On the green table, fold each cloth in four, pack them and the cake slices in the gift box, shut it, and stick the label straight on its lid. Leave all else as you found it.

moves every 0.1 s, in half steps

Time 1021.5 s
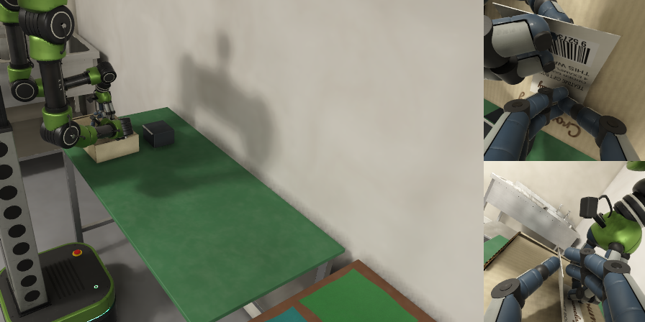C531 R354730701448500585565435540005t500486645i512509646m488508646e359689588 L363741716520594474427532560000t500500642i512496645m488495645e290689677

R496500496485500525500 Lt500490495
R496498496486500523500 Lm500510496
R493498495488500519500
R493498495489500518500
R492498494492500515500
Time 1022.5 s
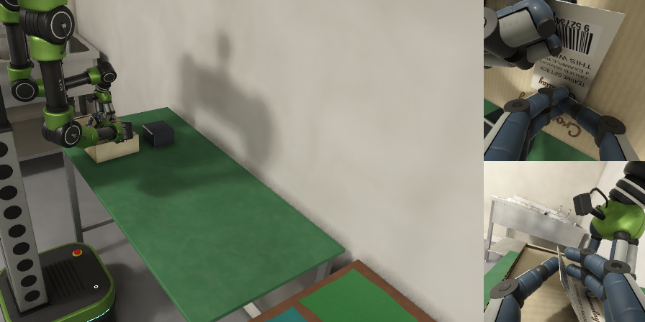C531 R352731699447500585576456547005t500487644i512509646m488509646e359689589 L363741716520594474426532560000t500501643i512496646m488495646e290689677

R492498494 Lt500497498i500504498m500504498
R492496494 Lt500491495i500509496m500508496
R493496493 Lt500489494i500511495m500510495
R495498494
Lm500510496
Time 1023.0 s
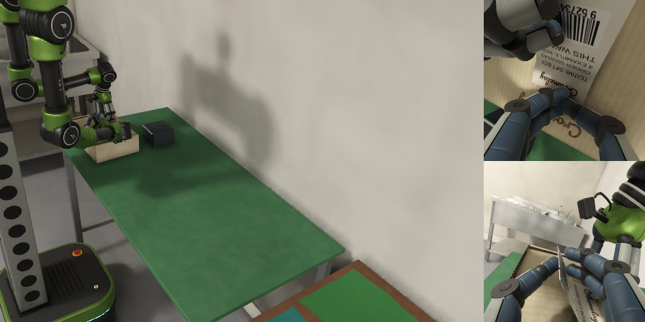C531 R351730698448500585576456547005t500487645i512509646m488509646e359689588 L363741715520595474427532560000t500499642i512497645m488495645e290689677

Lt500491496
hold
hold
Rt500501500i500502500m500502500 L499502499t500497498i500505497m500505498
Ri500503500m500503500 L497498500t500519504i500484503m500485503
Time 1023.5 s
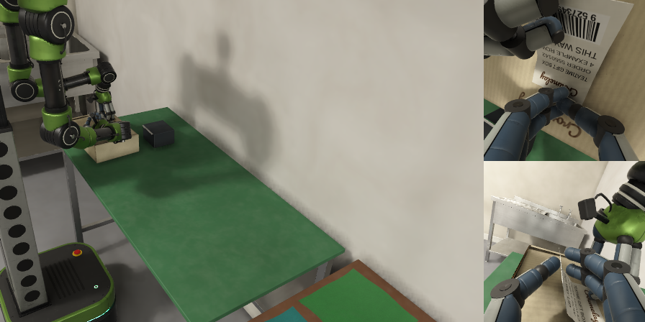C531 R351730698447500585576456547006t500486645i512509646m488509646e359689588 L363741716521595475427532560000t500499642i512497646m488495645e290689677

Rm500503501 L497490500t500539505i500463503m500465503
Rt500499500 L496482501t500551503i500456502m500458503
L493482504501502501500t500550500i500469499m500470500
Rm500501500 L490490507503504503500t500544497i500481498m500481498
R499500501 L488494514506508503500t500536495i500491498
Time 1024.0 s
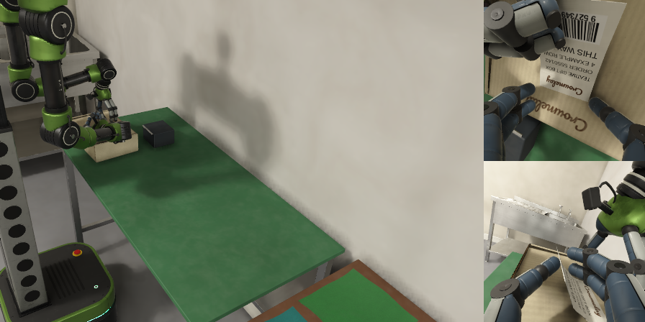C531 R351730698447500585576456547009t500486645i512512646m488512647e359689588 L363737716520595476427531561073t500545645i512454648m488454648e290689677

L486498518506508503500t500528495
R500498503501502499500 L486498521506510503500i500498499
L486496521504508502500t500507499
L488494519504508502500t500495502
R499498499 L488494519507508502500t500484505
